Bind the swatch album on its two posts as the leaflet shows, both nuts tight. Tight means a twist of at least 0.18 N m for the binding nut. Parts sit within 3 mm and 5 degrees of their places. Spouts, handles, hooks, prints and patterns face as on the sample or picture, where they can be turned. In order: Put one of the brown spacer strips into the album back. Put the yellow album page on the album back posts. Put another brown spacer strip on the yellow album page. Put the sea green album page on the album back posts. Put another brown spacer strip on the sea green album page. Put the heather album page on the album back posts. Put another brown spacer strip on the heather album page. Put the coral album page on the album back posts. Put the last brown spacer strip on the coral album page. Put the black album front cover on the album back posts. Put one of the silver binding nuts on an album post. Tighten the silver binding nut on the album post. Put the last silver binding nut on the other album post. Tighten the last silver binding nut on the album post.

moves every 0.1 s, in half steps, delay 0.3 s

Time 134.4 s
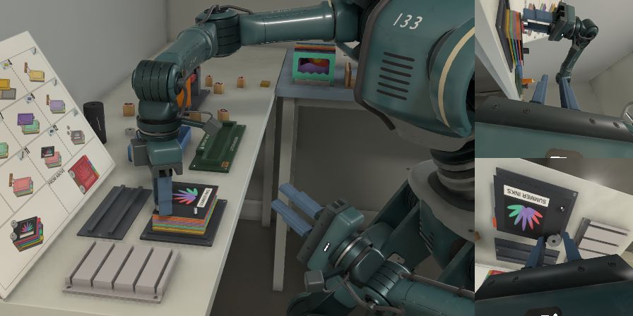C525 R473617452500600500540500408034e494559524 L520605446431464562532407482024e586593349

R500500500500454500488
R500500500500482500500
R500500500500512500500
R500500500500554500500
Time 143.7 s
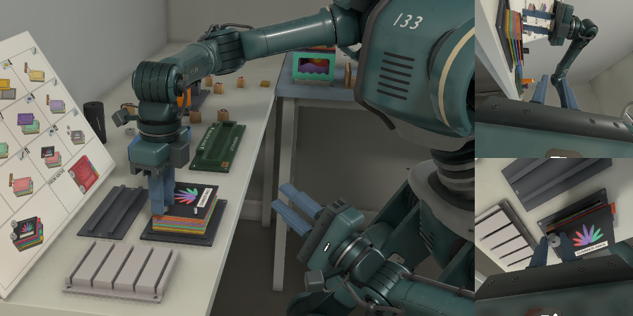C525 R473618452500600500547500588024e495569524 L521605446431464562532407482024e586593349

R500502500499602502500
R500502500499580502500
R500502500500552500510
R500502500500526500500
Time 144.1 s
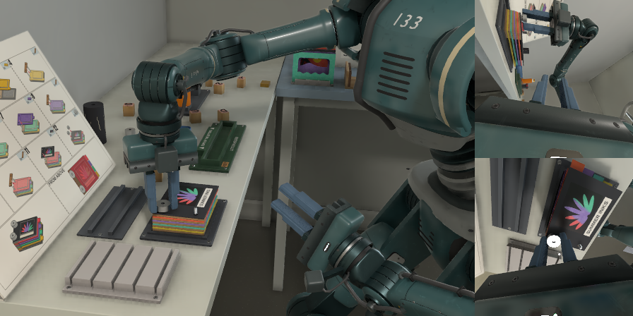C525 R473618452500600500596500528024e496571523 L520605446431464562532407482024e586593349

hold
hold
hold
hold
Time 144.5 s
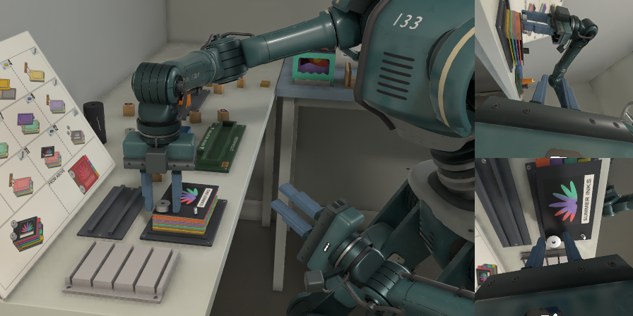C525 R473618452500600500600500494034e497573523 L520605446431464562532407482024e586593349

R500498500500474500500
R500498500500446500500
R500500500500420500500
R500500500500404500500
R501500498501396498500
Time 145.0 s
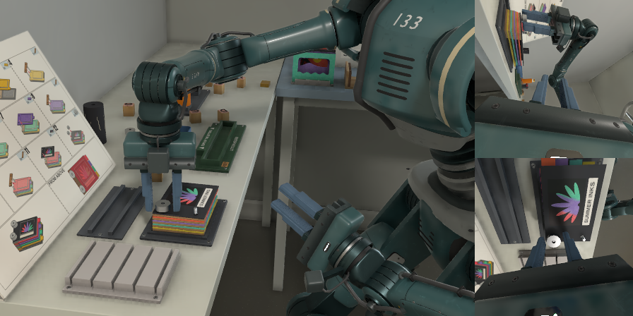C525 R473618452500600500600500507034e497573523 L520605446431464562532407482024e586593349

R500500500501394498500
R500500500500394500500
R500500500500394500500
R500500500501394498500
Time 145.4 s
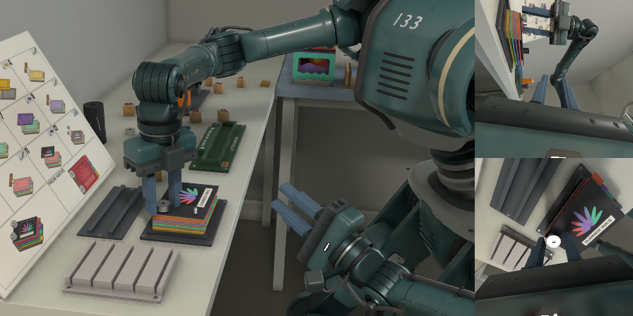C525 R473618452500600500571500571034e496570523 L520605446431464562532407482024e586593349

R500500500501394498500
R500500500500394500500
R500500500500394500500
R500500500501394498500
